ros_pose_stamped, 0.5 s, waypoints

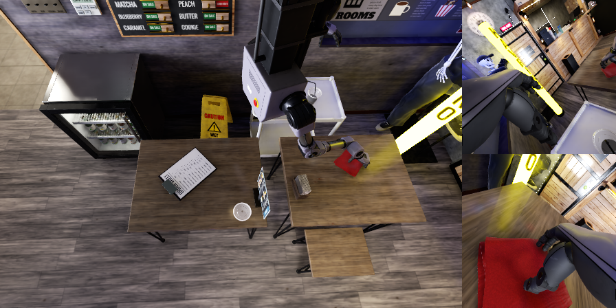R 567 -359 763, 0 0 -100, 95 -32 0, 72, tips 15 3 124, 24 90 125, 5 90 125, -15 91 122, -37 88 109. L 579 301 1165, 26 -27 -93, -66 66 -37, 94, tips 15 8 124, 25 -101 125, 5 -102 126, -16 -101 122, -39 -98 105. Base. Camera -472 -681 2200, 17 41 -90, 93 -36 2
right_pose: {position: {x: 0.5668, y: -0.3593, z: 0.7632}, orientation: {x: -0.813, y: -0.583, z: 0.002, w: 0.000}}
right_gripper: {position: 0.0721}
right_thumb: {thumb_x: 0.0151, thumb_y: 0.0033, thumb_z: 0.1245}
right_index: {index_x: 0.0245, index_y: 0.0903, index_z: 0.1253}
right_middle: {middle_x: 0.0050, middle_y: 0.0904, middle_z: 0.1252}
right_ring: {ring_x: -0.0147, ring_y: 0.0907, ring_z: 0.1220}
right_little: {little_x: -0.0367, little_y: 0.0881, little_z: 0.1093}
left_pose: {position: {x: 0.5791, y: 0.3012, z: 1.1646}, orientation: {x: -0.376, y: 0.907, z: -0.175, w: 0.070}}
left_gripper: {position: 0.0942}
left_thumb: {thumb_x: 0.0150, thumb_y: 0.0080, thumb_z: 0.1241}
left_index: {index_x: 0.0254, index_y: -0.1007, index_z: 0.1254}
left_middle: {middle_x: 0.0050, middle_y: -0.1017, middle_z: 0.1255}
left_ring: {ring_x: -0.0156, ring_y: -0.1011, ring_z: 0.1217}
left_little: {little_x: -0.0388, little_y: -0.0978, little_z: 0.1055}
base: {forward: 0.0000, left: 0.0000, turn_left: 0.000}

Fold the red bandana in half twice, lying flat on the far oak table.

right_pose: {position: {x: 0.5670, y: -0.3596, z: 0.7587}, orientation: {x: -0.816, y: -0.578, z: 0.002, w: 0.001}}
right_gripper: {position: 0.0723}
right_thumb: {thumb_x: 0.0152, thumb_y: 0.0032, thumb_z: 0.1244}
right_index: {index_x: 0.0245, index_y: 0.0906, index_z: 0.1253}
right_middle: {middle_x: 0.0050, middle_y: 0.0906, middle_z: 0.1252}
right_ring: {ring_x: -0.0148, ring_y: 0.0909, ring_z: 0.1221}
right_little: {little_x: -0.0376, little_y: 0.0905, little_z: 0.1084}
left_pose: {position: {x: 0.5791, y: 0.3012, z: 1.1644}, orientation: {x: -0.376, y: 0.907, z: -0.175, w: 0.070}}
left_gripper: {position: 0.0938}
left_thumb: {thumb_x: 0.0151, thumb_y: 0.0072, thumb_z: 0.1242}
left_index: {index_x: 0.0256, index_y: -0.1006, index_z: 0.1255}
left_middle: {middle_x: 0.0050, middle_y: -0.1016, middle_z: 0.1247}
left_ring: {ring_x: -0.0152, ring_y: -0.1013, ring_z: 0.1216}
left_little: {little_x: -0.0392, little_y: -0.0993, little_z: 0.1046}
base: {forward: 0.0000, left: -0.0001, turn_left: 0.000}
